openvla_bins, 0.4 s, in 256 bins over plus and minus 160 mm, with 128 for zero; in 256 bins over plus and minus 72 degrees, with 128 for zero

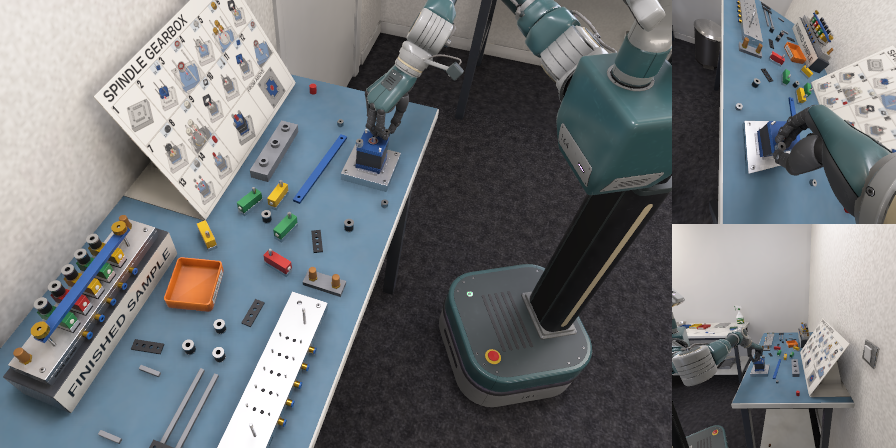R 112 -205 1181, 1 62 78, -82 45 -35, 8, tips 15 35 123, 23 58 124, 6 58 124, -10 40 63, -21 39 57. Base. Camera 915, 0 -61 -79

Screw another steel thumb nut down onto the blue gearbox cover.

128 128 129 129 162 170 0 128 128 128 128 127 128 128 128 128 128 128 124 128 129 126 128 128 128
